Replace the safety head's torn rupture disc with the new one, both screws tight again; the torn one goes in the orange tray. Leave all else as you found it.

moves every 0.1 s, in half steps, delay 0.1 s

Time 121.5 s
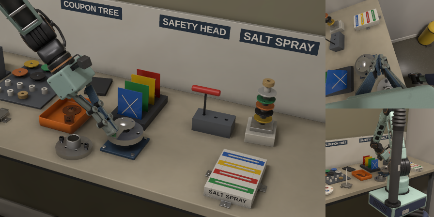C531 R471672506560576478465500406001e398550475

R502512501499500502500
R500514500
R500514500
R500510500
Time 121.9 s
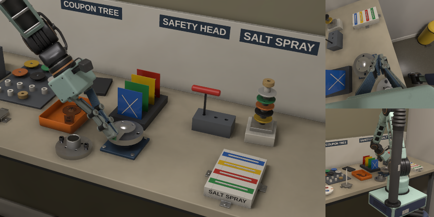C531 R472675506560577477465500406001e400552477

R500508500
R500506500
R500504500
hold
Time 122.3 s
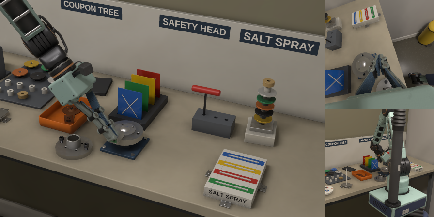C531 R472676506560577477465500406001e400552478

hold
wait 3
R500500500500500500510
R500500500500500500508
hold
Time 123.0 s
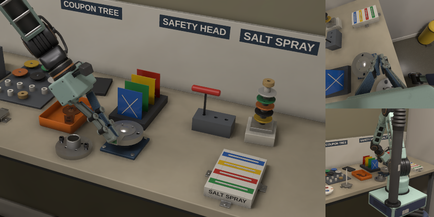C531 R472676506560577477465500406010e400552478

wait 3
R500498500500500500540
R500494500500500500540
R500486500500500500540
R500480500500500500535
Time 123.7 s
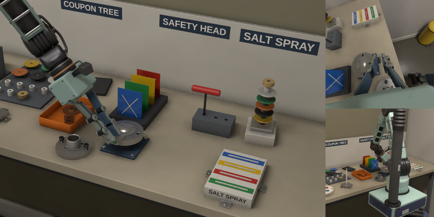C531 R472675506560577477465499406021e400552478

R500476500
R500474500
R495474501
R488474504500498500500
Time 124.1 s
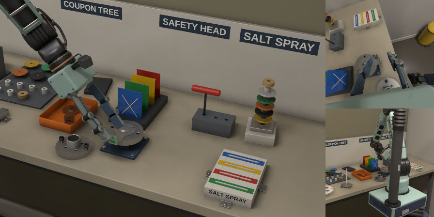C531 R472671506560577477465499406056e398550475

R470480510501492503500
R451486519502486504500
R428502526501482505500
R415518532500478507500
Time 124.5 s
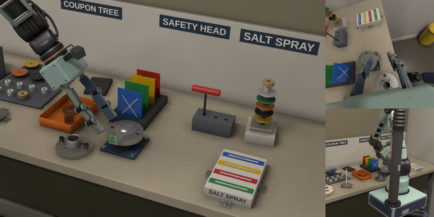C531 R465666508560578482471500404056e393547470

R420532531502478508500
R433538525503480507500
R457532516501486505500
R476524509500490504500
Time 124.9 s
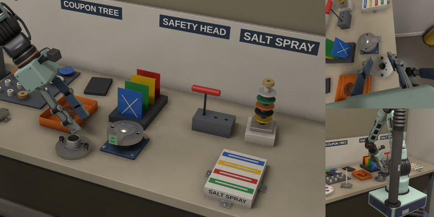C531 R448672515558581492486500401056e388546470

R488514504
hold
hold
hold
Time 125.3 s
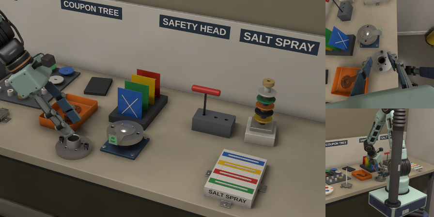C531 R445675516557582495491500400056e388546472

hold
hold
R503504499
R503510499
R500520500
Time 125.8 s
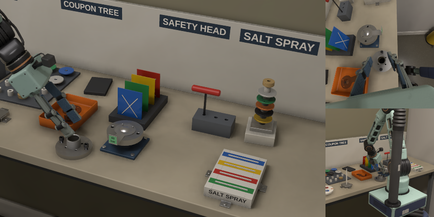C531 R445675516557582495491500400056e388546472

R498526499
R500530500
R500530500
R498528499
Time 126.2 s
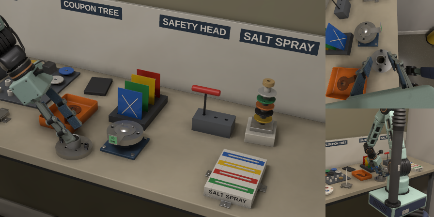C531 R445681516557582495491500400056e391548476

R499522497
R501516498
R500510500
hold
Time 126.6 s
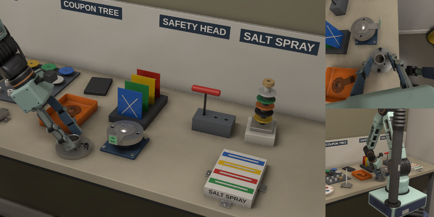C531 R445686516557582495491500400056e393551480

R500502500
hold
hold
R500500500500500500460
R500500500500500500460
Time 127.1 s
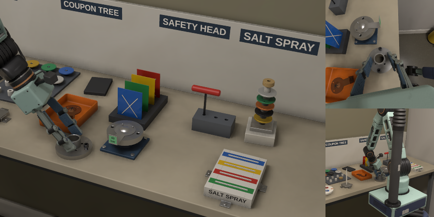C531 R445686516557582495491500400056e393551481

R500500500500500500460
R500500500500500500460
R500500500500500500462
hold
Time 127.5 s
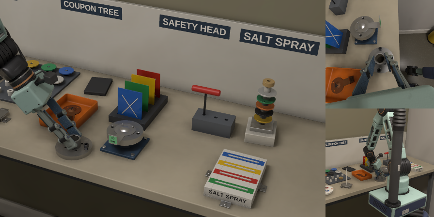C531 R445686516557582495491500400036e393551481

hold
hold
R500496500
R500494500
R500486500
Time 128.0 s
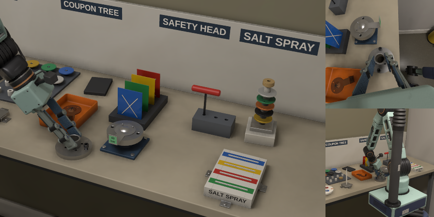C531 R445686516557582494491500400035e393551480

R500478500
R500476500
R497474501
R497478501
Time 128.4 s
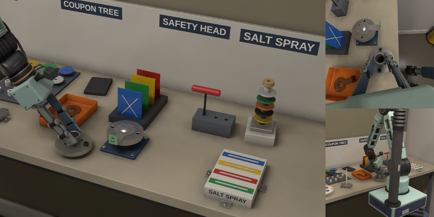C531 R445683516557582494491500400035e392550478

R500486500
hold
R500496500
hold
hold
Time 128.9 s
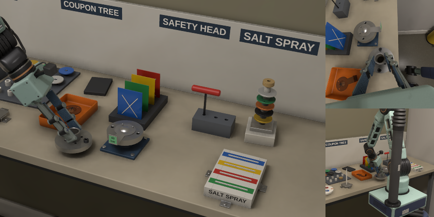C531 R445681516557582495491500400035e391548476

R497488501
R497478501
R498462499
R500446500
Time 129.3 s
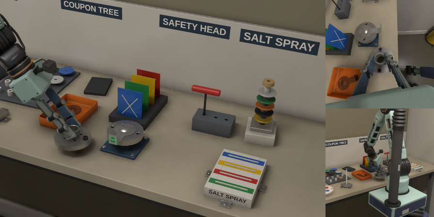C531 R445678516557582494491500400035e390548474

R500432500501500498500
R500422500
R500424500
R500434500
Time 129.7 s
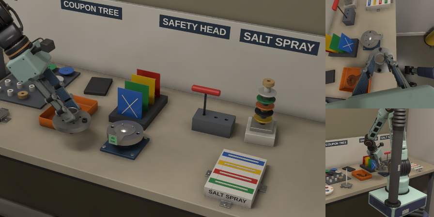C531 R445663516557582495491500400035e384543464

R499454502
R499472502
R500486500
hold
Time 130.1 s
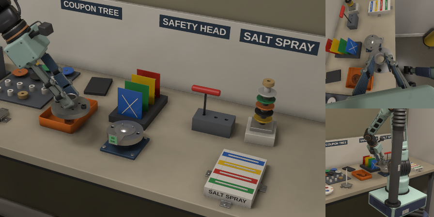C531 R445655516557582494491500400035e379542457

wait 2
B501499500
B502497500
B503495500
B503495500
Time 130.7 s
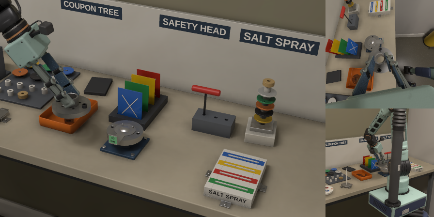C531 R446655516557582495491500400035e380542457

hold
hold
hold
B500499500
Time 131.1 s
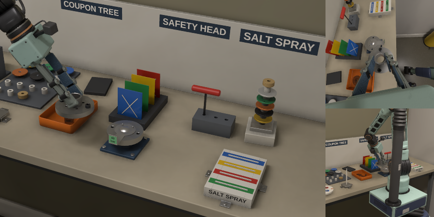C531 R447655516557582495490500400035e381542458

hold
B501499500
B502499500
B502498500
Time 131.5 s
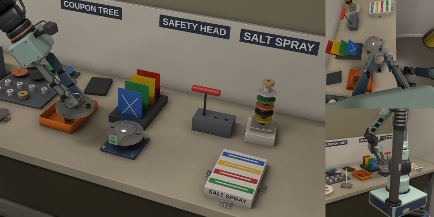C531 R448655516557582495491500400035e382542458

B501497500
B501497500
B502497500
B502497500
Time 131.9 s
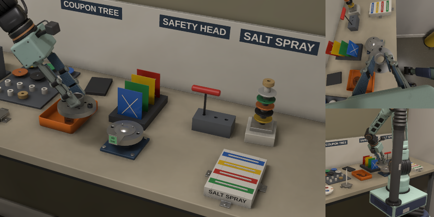C531 R449655516557582495491500400035e383542458

B502497500
B502497500
B502497500
B502496500
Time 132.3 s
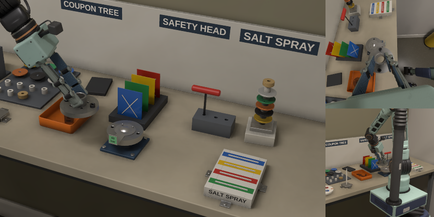C531 R451655517557582495491500400035e385542458

B503496500
B503496500
B503496500
B502496500
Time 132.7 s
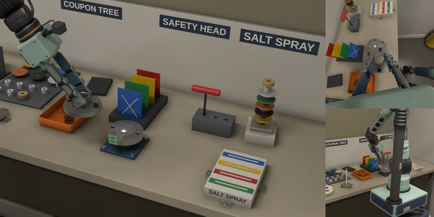C531 R453655517557582495491500400035e387542459

B502495500
B503495500
B503495500
B503496500
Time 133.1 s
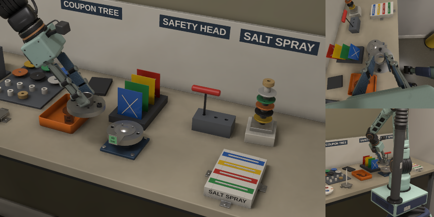C531 R455655518557582495491500400035e389542459

B503496500
B503496500
B503495501
B503495501
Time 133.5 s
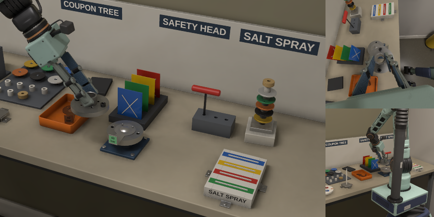C531 R457655518557582495491500400035e392542460

B503496500
B503496499
B502496500
B502496500
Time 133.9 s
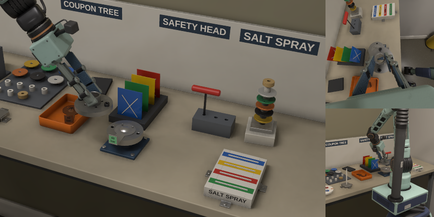C531 R460655519557582495491500400035e394542460

B502496500
B503496500
B503496500
B502497500
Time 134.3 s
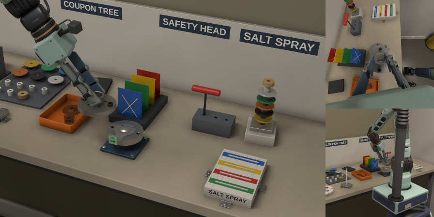C531 R462655519557582495491500400035e396542461

B502497500
B502497500
B502497500
hold
